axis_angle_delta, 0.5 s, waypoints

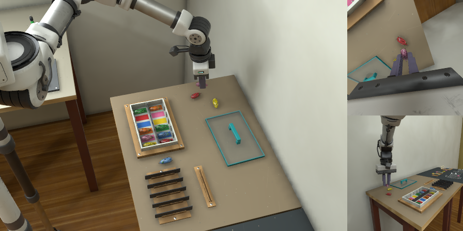R 779 108 69, 12 -1 -99, 39 92 4, 16. Base. Camera 303 -786 1071, 25 60 -76, 93 -38 0

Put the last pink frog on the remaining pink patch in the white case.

position: -14.2 -2.4 -1.0; rotation: -0.13 0.07 0.99 13.1; gripper: 1.4
base: 0.0 0.0 0.0
